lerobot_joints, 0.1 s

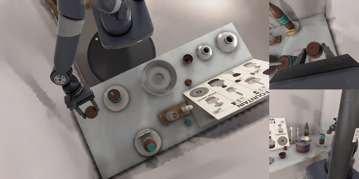R joints 45 29 104 63 40 74, 474 -236 993, 67 14 -73, 21 -98 0, 55. Torso joints 520. Camera 567 -68 1871, -15 5 -99, 30 95 0
{"j1.pos": 45.2, "j2.pos": 29.1, "j3.pos": 103.8, "j4.pos": 63.5, "j5.pos": 39.8, "j6.pos": 74.3, "grip.pos": 50, "t1.pos": 519.8}

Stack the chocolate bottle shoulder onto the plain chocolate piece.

{"j1.pos": 44.5, "j2.pos": 21.7, "j3.pos": 103.8, "j4.pos": 56.4, "j5.pos": 43.2, "j6.pos": 84.2, "grip.pos": 41, "t1.pos": 519.8}
